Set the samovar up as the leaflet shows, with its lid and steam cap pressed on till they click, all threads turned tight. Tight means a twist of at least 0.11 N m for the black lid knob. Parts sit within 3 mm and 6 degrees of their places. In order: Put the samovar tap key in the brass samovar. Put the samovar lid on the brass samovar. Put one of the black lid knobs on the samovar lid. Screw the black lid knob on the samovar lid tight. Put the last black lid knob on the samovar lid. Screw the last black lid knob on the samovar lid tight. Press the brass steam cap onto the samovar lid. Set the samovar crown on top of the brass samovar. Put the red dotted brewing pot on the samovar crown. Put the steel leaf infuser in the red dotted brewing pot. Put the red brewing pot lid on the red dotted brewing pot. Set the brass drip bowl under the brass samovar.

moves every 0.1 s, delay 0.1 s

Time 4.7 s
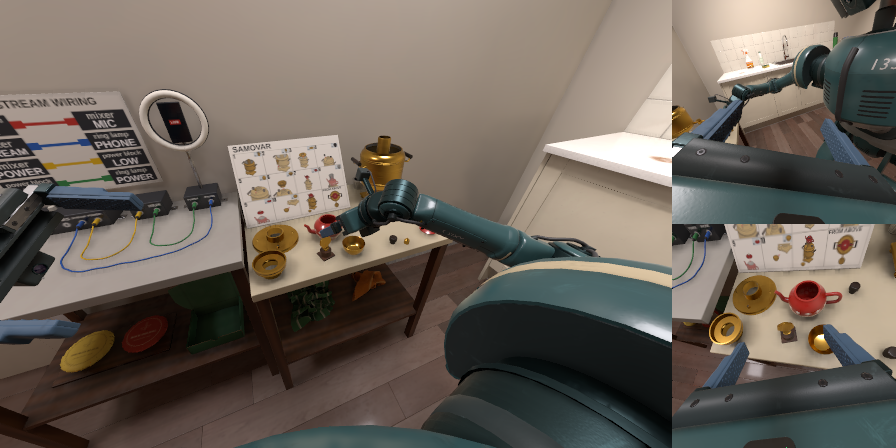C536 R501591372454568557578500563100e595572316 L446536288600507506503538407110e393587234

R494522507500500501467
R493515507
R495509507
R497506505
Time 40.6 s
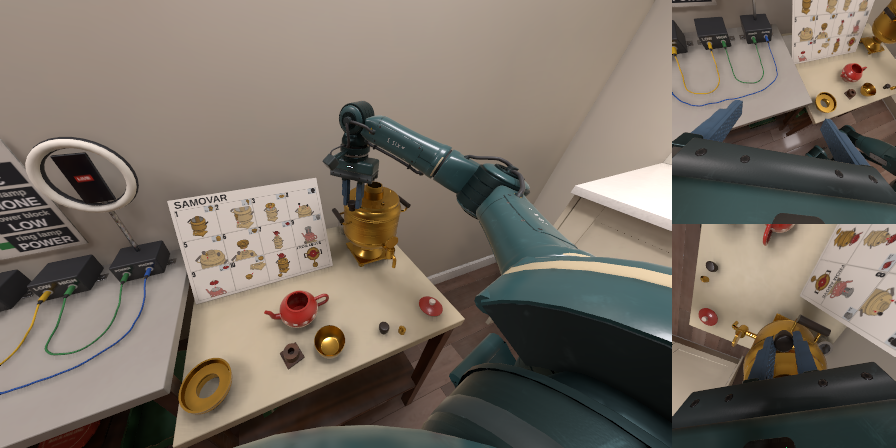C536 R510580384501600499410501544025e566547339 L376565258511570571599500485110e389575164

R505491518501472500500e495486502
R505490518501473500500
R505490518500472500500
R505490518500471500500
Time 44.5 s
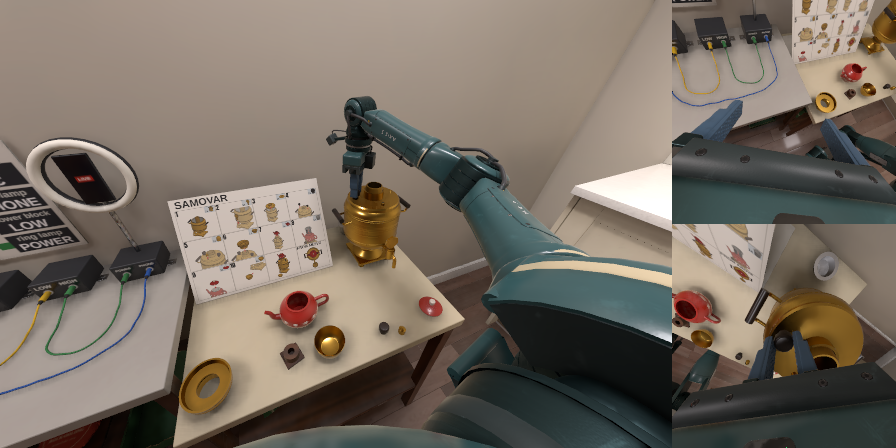C536 R514580398502600500547500588025e558544342 L376566258511570571599500485110e389575164

R500501501501559500500
R500501501501558500500
R500501501501558500500
R501501501500558500500
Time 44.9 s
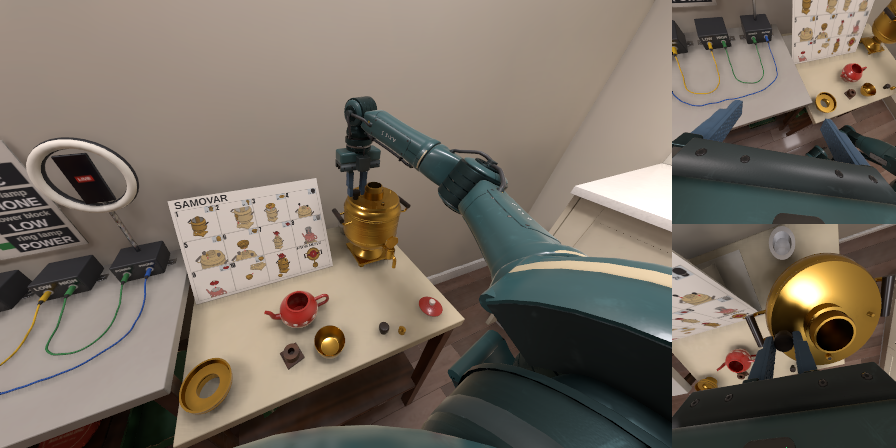C536 R513580398501600500598499522025e558545342 L376566258511570571599500485110e389575164

R501501501500558500500
R501501501501558500500
R500501501501558500500
R501501501500558500500
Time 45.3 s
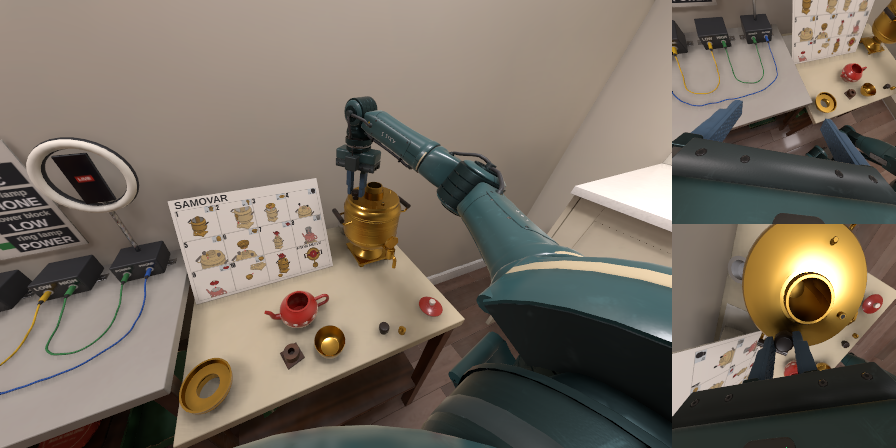C536 R513580398501600500580499440025e558546342 L376566258511570571599500485110e389575164

R501501501500558500500
R501501501500558500500e501498500
R500501501500558500500
R500501501500558500500
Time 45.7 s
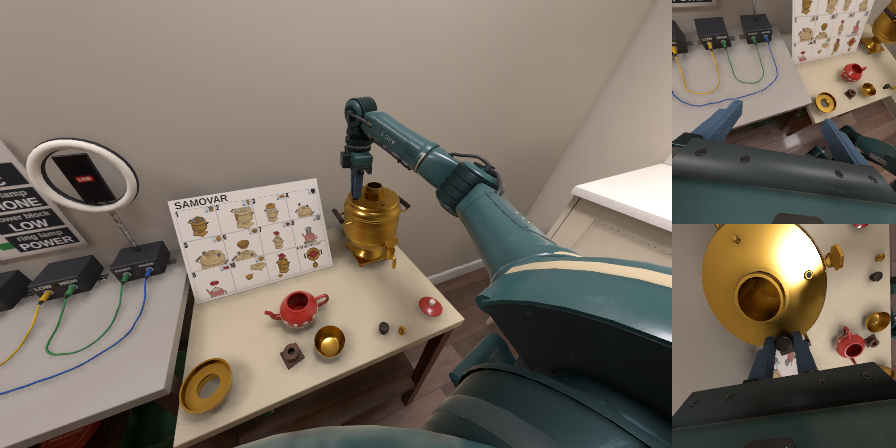C536 R513580398501600500507500400025e557547342 L376566258511570571599500485110e389575164

R500501501500554500500
R501501501500534500500
R501501501500513500500
hold
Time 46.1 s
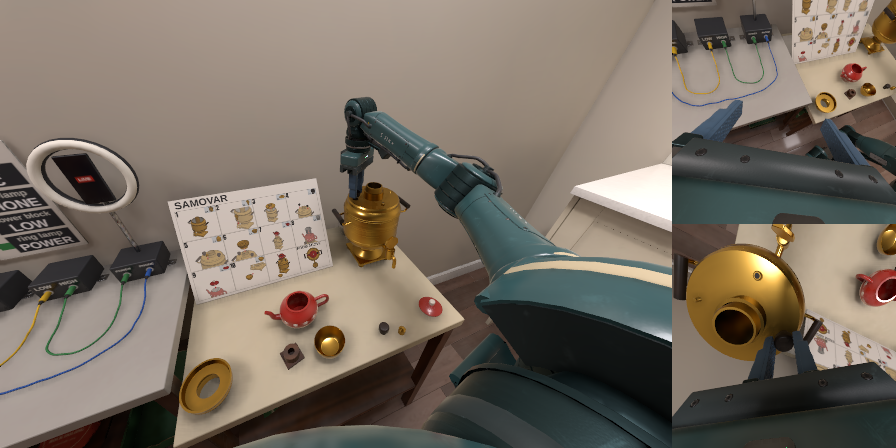C536 R513580398501600500448500415025e557547342 L376566258511570571599500485110e389575164

hold
R500500500500500500500
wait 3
R500500500500500500510
R500500500500500500506
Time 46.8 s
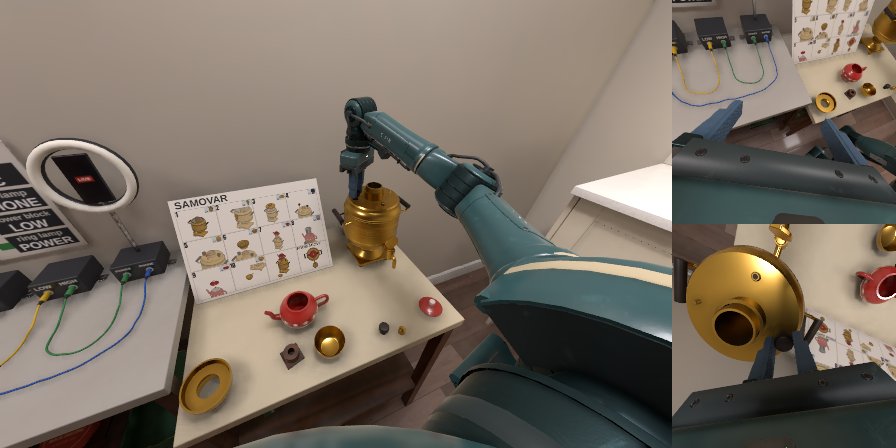C536 R513580398501600500447501415025e557547342 L376566258511570571599500485110e389575164

hold
hold
R500500500500498500500
R500498501500479500500
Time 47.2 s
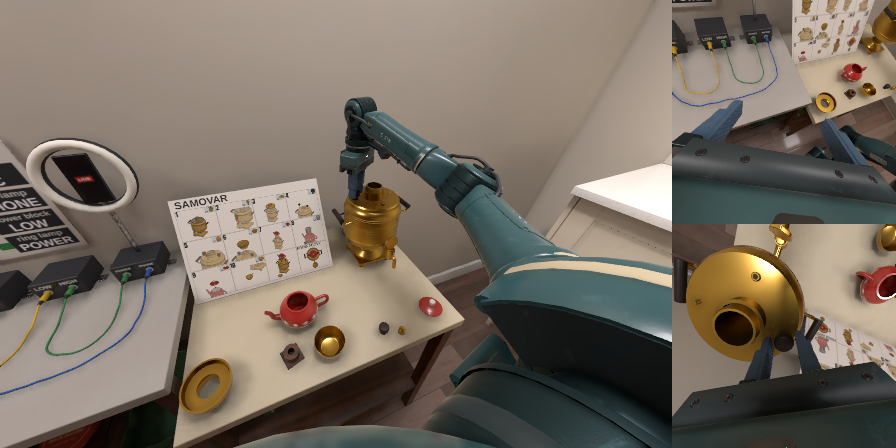C536 R513580398501600500447501415031e557547341 L376566258511570571599500485110e389575164

R501494501500456500500
R500493500500443500500
R500495500500440500500
R500497500500440500500
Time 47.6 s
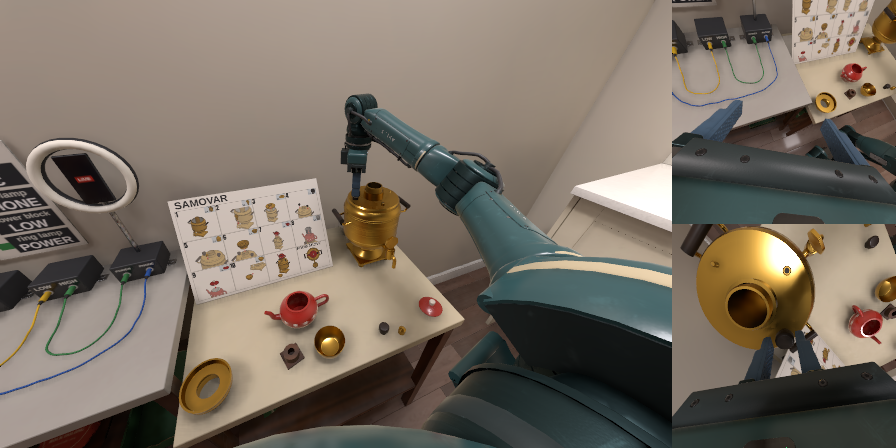C536 R514578398501600500497500400031e557546342 L376566258511570571599500485110e389575164

R500499500500440500500
R500500500500439500500
R500500500501439500500
R500500500501440500500
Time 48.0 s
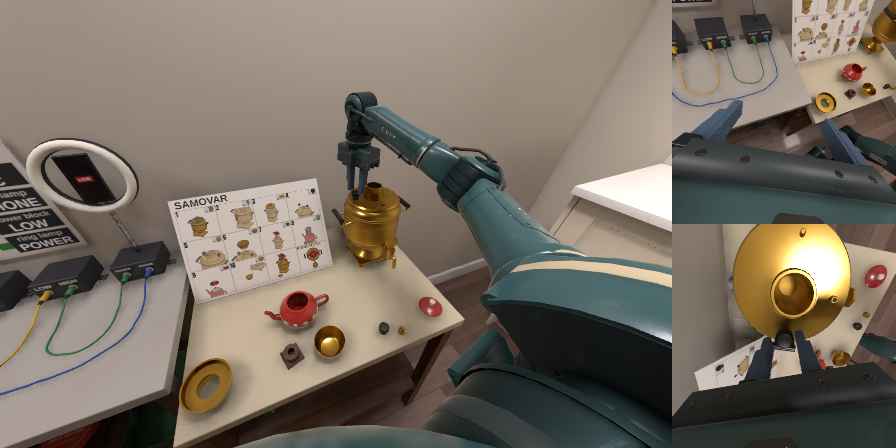C536 R514578398501600500577499436031e557544342 L376566258511570571599500485110e389575164

R500500500500440500500
R500500500500440499500
R500500500500440499500
R500500500500439500500
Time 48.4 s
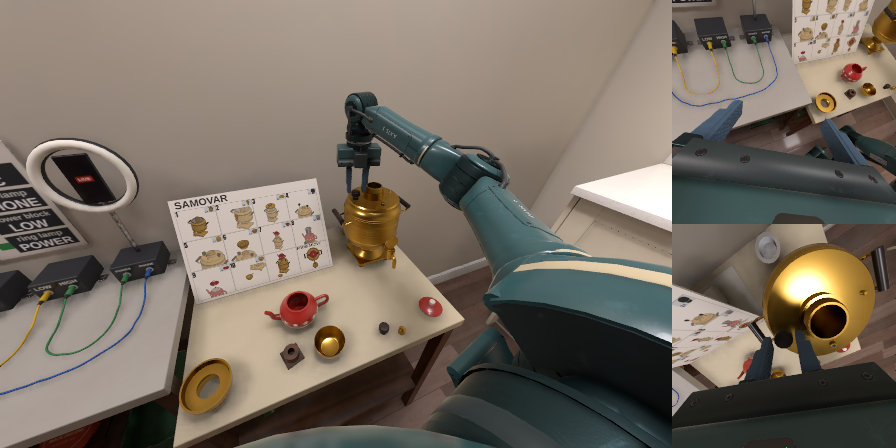C536 R514578398501600500598499519031e558543341 L376566258511570571599500485110e389575164

R500500500500439500500
R500500500500439500500
R500500500500439500500
R500500500500440500500
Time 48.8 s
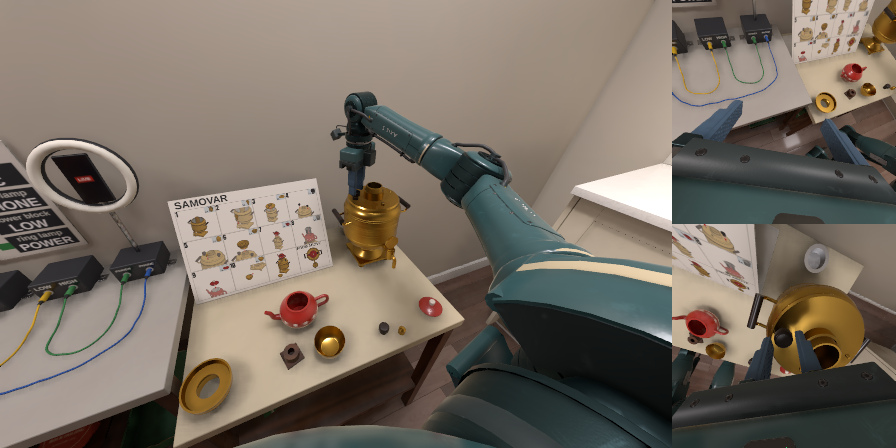C536 R513578398501600500546499589031e558542341 L376566258511570571599500485110e389575164

R500500500500440500500
R500501500500440500500
R500503500500440499500
R500506500500439499500
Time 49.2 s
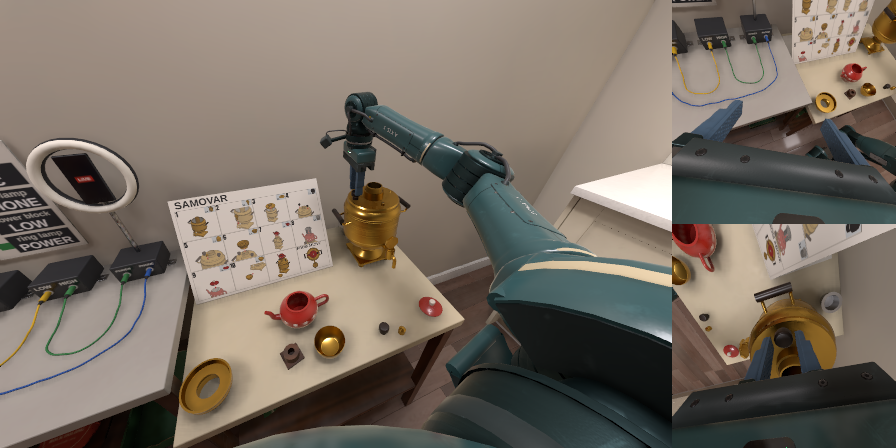C536 R514578398501600500460500592031e559541341 L376566258511570571599500485110e389575164

R500507500499441500494
R500506500499460500500
R500503500500483500494
hold
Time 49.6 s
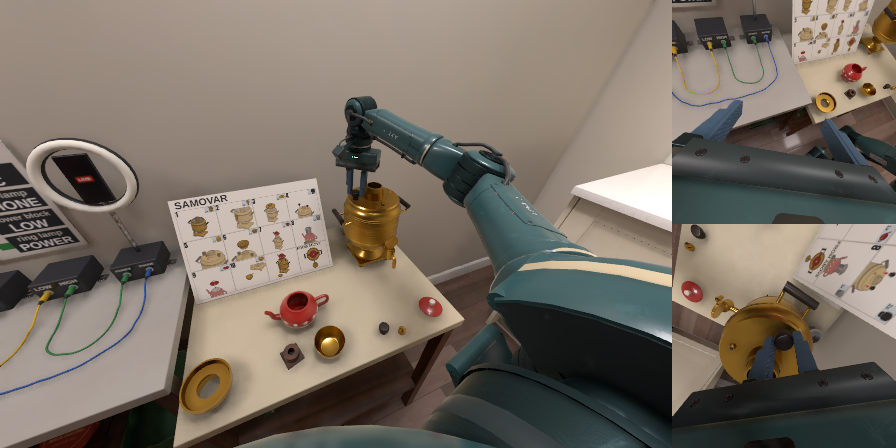C536 R514580398501600500407501537026e559542341 L376566258511570571599500485110e389575164

R500502500500502500494
R500502500500521500500
R500502500500544500500
R500502500500557500500
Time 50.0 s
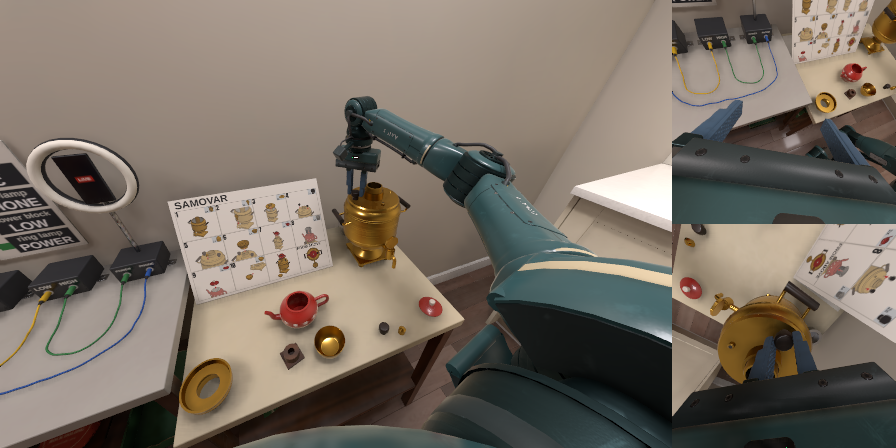C536 R514580398501600500410501544025e559542341 L376566258511570571599500485110e389575164

R500502500500561500500
R500502500500562500500
R499502500500562500500
R499502500500562500500
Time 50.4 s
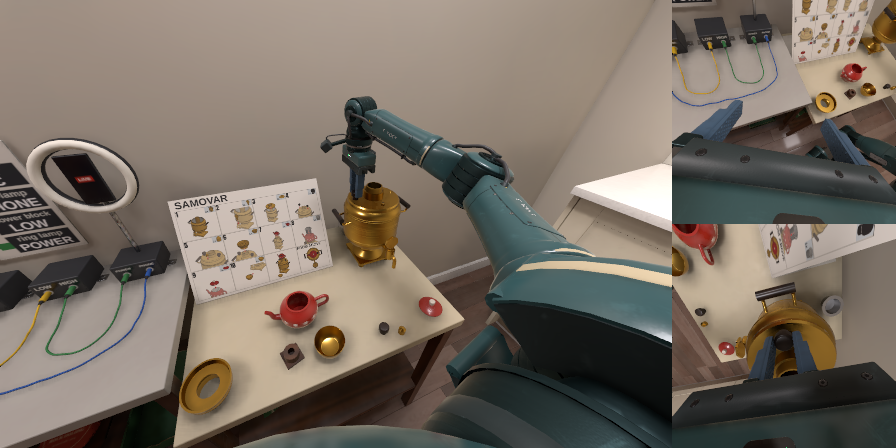C536 R514580398501600500475500597025e559542341 L376566258511570571599500485110e389575164

R499502501500562501500
R500502501500562501500
R500502501500561500500
R500502501500562500500
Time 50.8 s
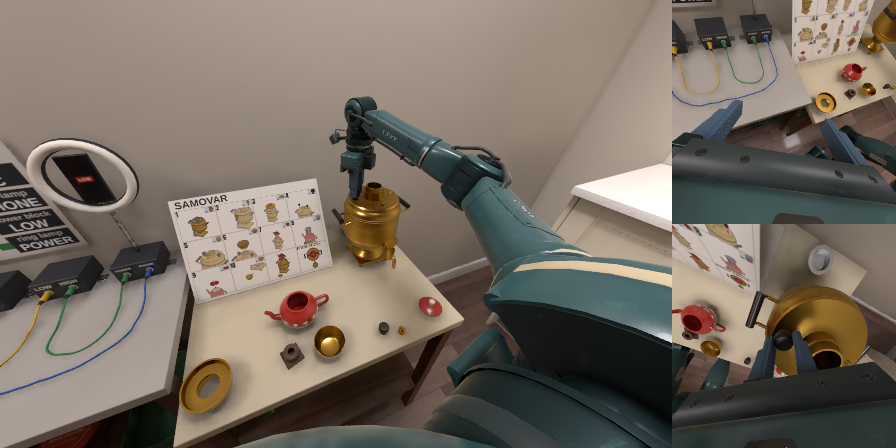C536 R514580398501600500560499580025e559543342 L376566258511570571599500485110e389575164

R500502501500562500500
R500502501500562500500
R500502501501562500500
R500502502501562500500
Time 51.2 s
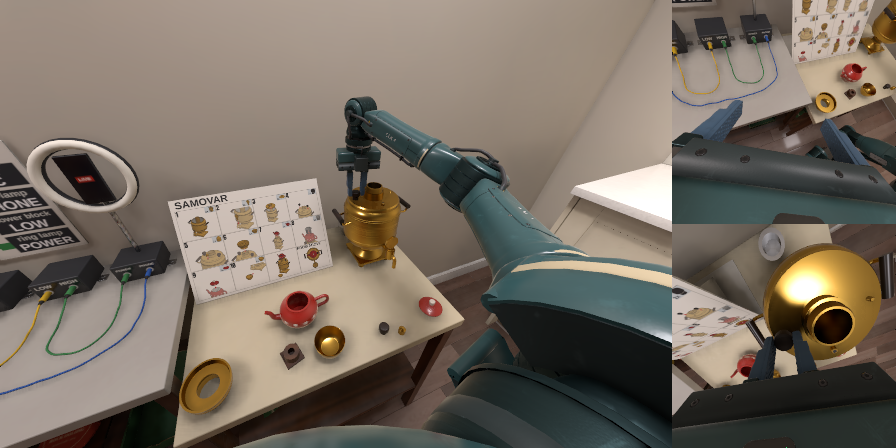C536 R514580398501600500600499504025e558544342 L376566258511570571599500485110e389575164

R500502502500562500500
R500502501500562500500
R501502501500562500500
R501502501500563500500
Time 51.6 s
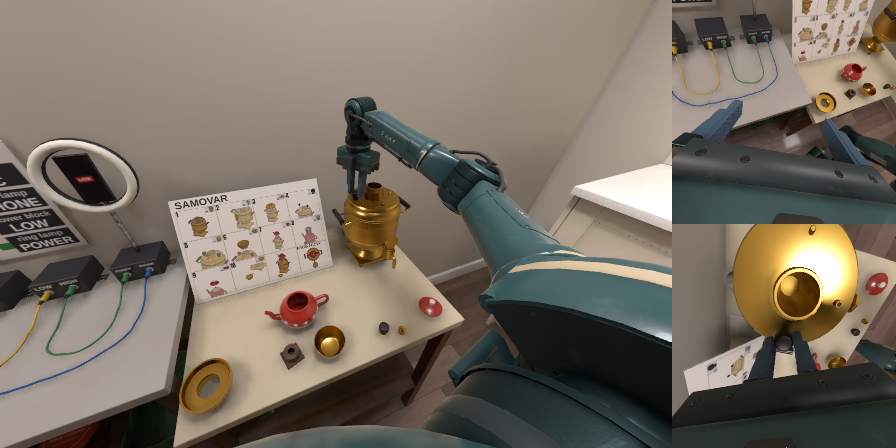C536 R513580398501600500566499425025e558545342 L376566258511570571599500485110e389575164

R501502501500562500500
R501502501500562500500
R501502501500560500500
R501502501500542500500
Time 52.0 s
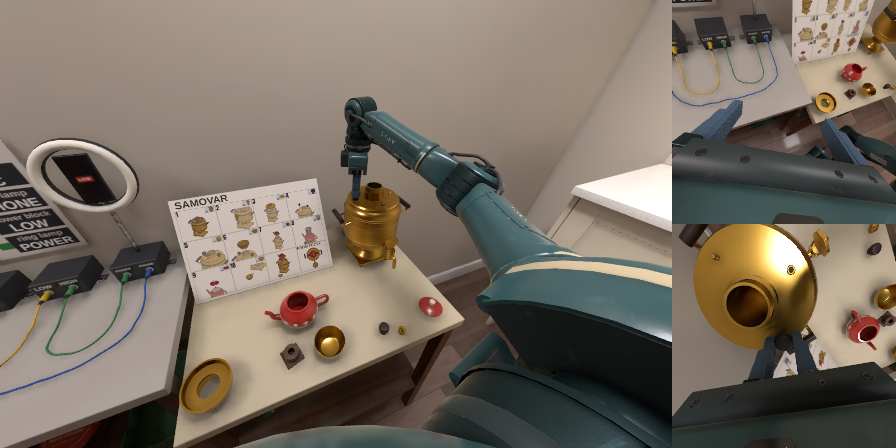C536 R513580398501600500482500402025e557547342 L376566258511570571599500485110e389575164

R501502501500519500500
hold
hold
R501502500500501499510
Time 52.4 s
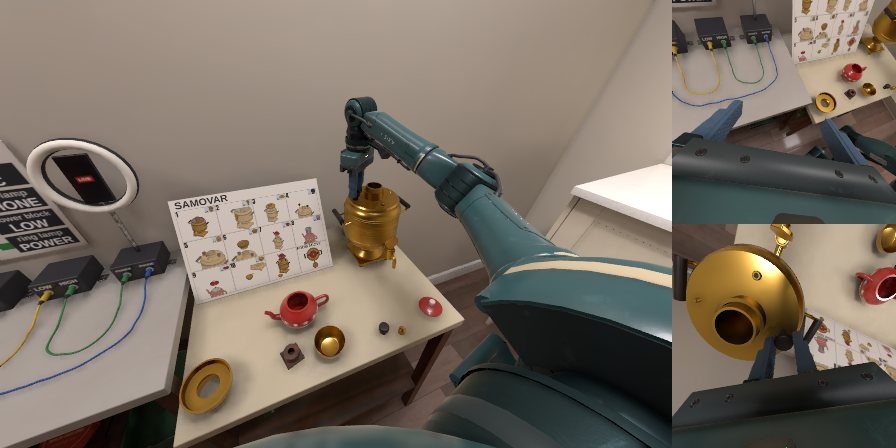C536 R513580398501600500448500415025e557547342 L376566258511570571599500485110e389575164

R501502500500501499506
hold
hold
R500499500500499500500
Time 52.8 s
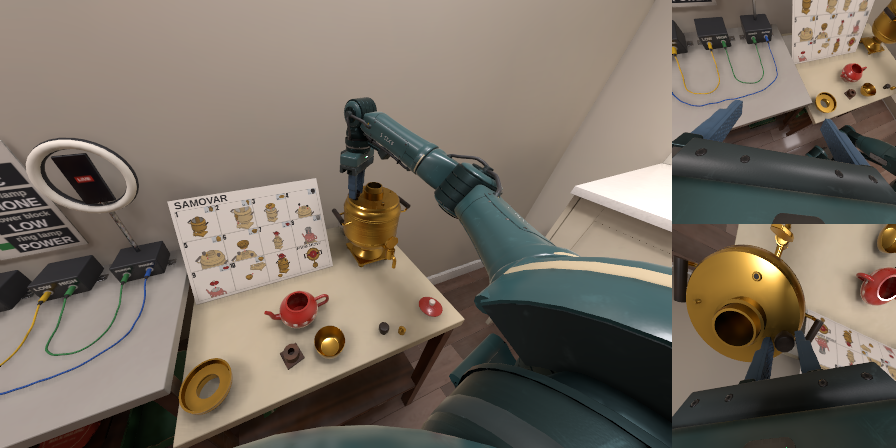C536 R513581398502600500447501415031e557547341 L376566258511570571599500485110e389575164

R500497501500480500500
R500494500500456500500
R500493500500443500500
R500495500500440500500
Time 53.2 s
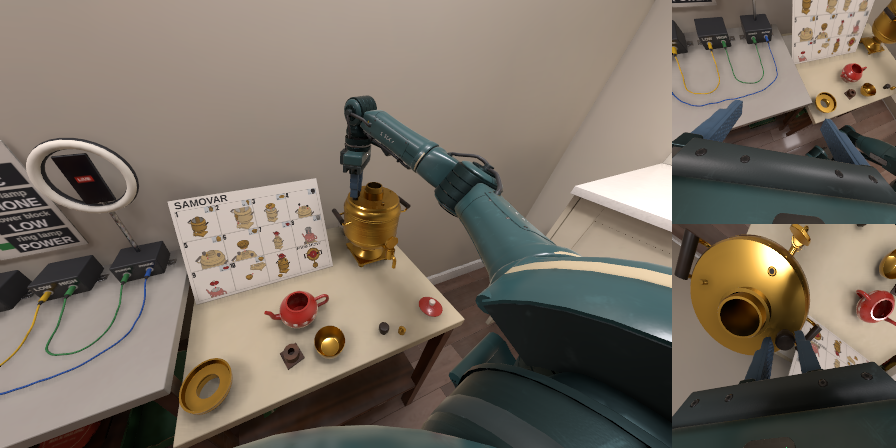C536 R513579398502600500476500403031e557546342 L376566258511570571599500485110e389575164

R500497500500440500500
R500499500500440500500
R500500500500439500500
R500500500500440500500
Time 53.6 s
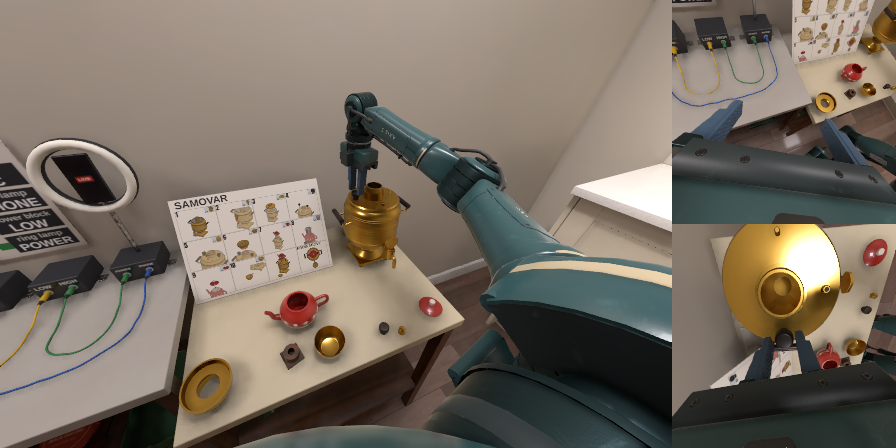C536 R514578398501600500560499420031e557544342 L376566258511570571599500485110e389575164

R500500500500439500500
R500500500500439500500
R500500500500440500500
R500500500500440500500
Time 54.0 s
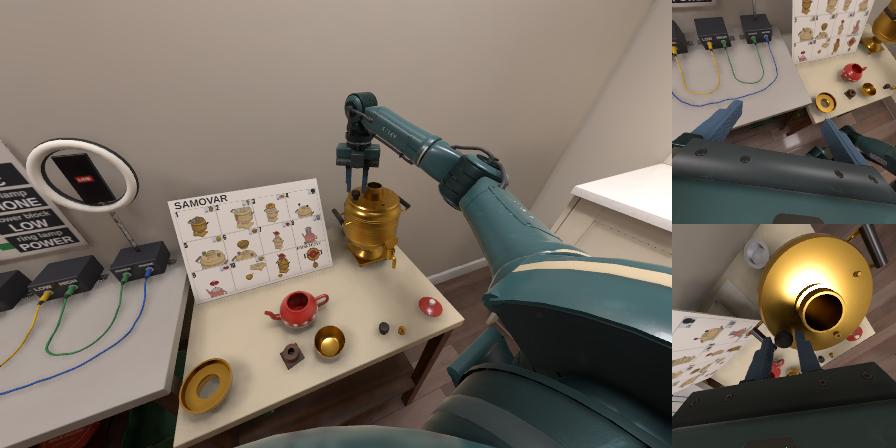C536 R514578398501600500600499497031e558543341 L376566258511570571599500485110e389575164

R500500500500439500500
R500500500500439500500
R500500500500439500500
R500500500500439500500
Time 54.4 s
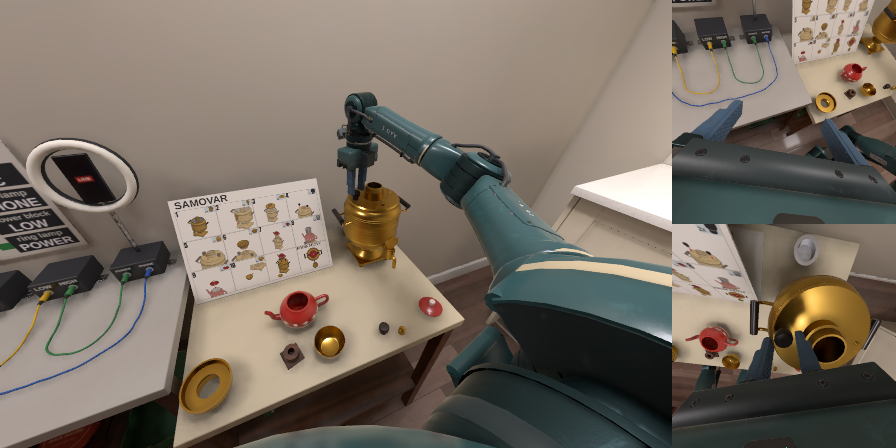C536 R514578398501600500565499576031e558542341 L376566258511570571599500485110e389575164

R500500500500440500500
R500500500500440500500
R500502500500440500500
R500503500500440500500
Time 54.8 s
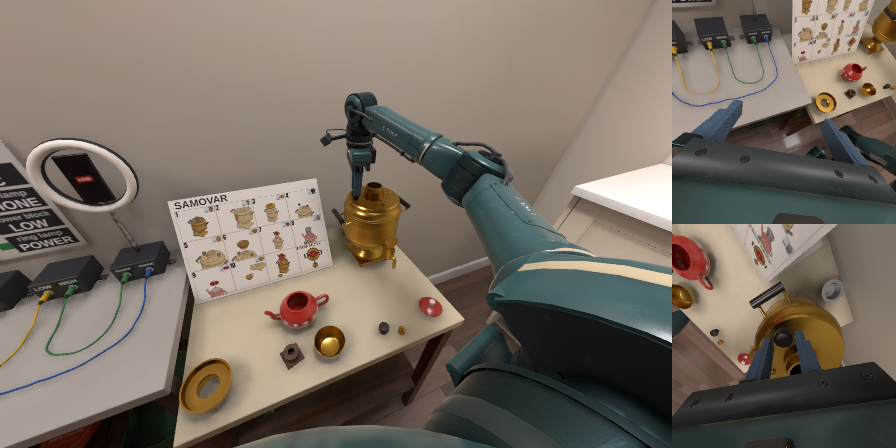C536 R514578398501600500481500598031e558541341 L376566258511570571599500485110e389575164

R500505500500439500500
R500507500500441500494
R500506500500460500500
R500503500500483500494
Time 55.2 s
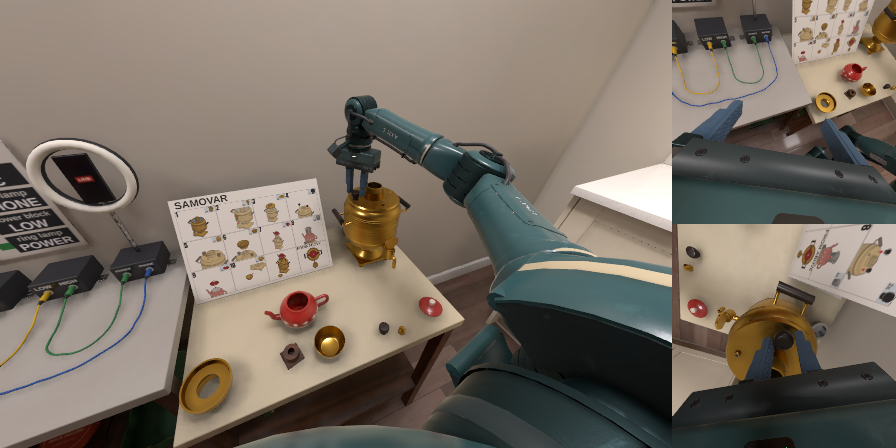C536 R514580398501600500412501548027e559542341 L376566258511570571599500485110e389575164

hold
R500502500500501499494
R500502500500521499500
R500502500500545500500
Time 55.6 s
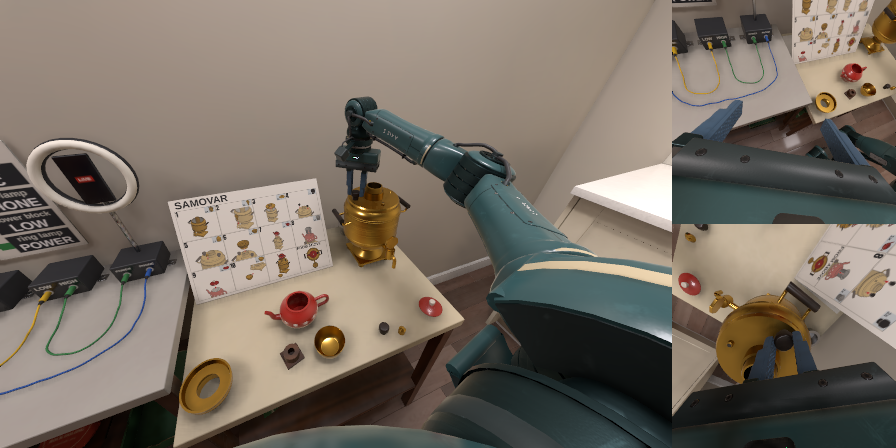C536 R514580398501600500406501534025e559542341 L376566258511570571599500485110e389575164

R500502500499558500500
R500502500500561500500
R500502500500562500500
R500502500500562500500
